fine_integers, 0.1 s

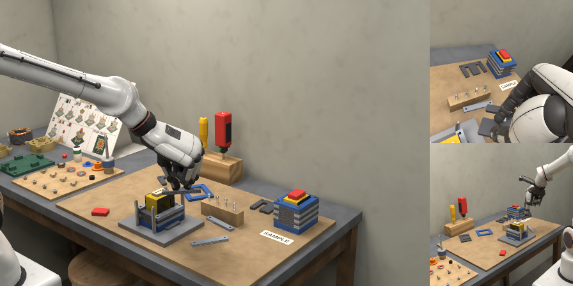R 486 -213 963, 19 19 -96, 61 -79 -3, 0, tips 19 53 177, 23 81 178, 9 64 89, -15 61 79, -31 60 72. Base. Camera -415 -1049 1496, 73 59 -33, 62 -78 -2
48573,-21261,96275,-28420,-9611,-3727,0,1927,5302,17675,2257,8093,17826,936,6430,8886,-1453,6093,7923,-3144,5983,7205,0,0,0

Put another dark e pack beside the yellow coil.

48569,-21376,96367,-27475,-11624,-3553,0,2287,7331,16971,2560,6134,17097,926,6344,8958,-1487,6138,7899,-3062,5932,7200,13,-6,0
